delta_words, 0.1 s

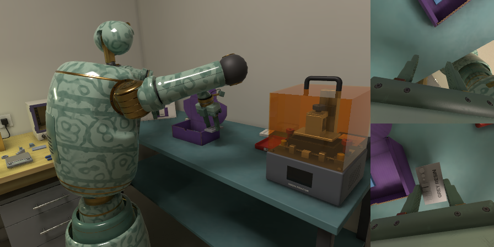R 105 329 1030, 21 96 16, 65 -1 -76, 47. L -178 302 1225, 15 99 0, -7 1 -100, 56. Base. Camera 435, -2 28 96, 100 7 0

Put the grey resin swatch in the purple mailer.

R left 31 up 3 away 46 ccw 2 close 6 L right 0 tipaway 0 B500500500
